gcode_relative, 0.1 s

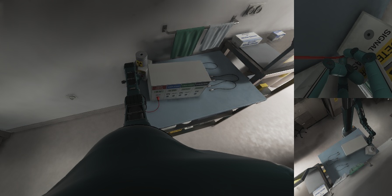R 690 -87 55, 55 -41 -73, 59 -42 68, 16, tips 0 30 105, 9 5 152, -8 5 152. Base. Camera 92 -12 753, 50 -12 -86, -22 -98 0

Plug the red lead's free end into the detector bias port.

G91 G1 X-3.5 Y2.4 Z-0.8 A0.0 B0.0 C0.0 S11.8
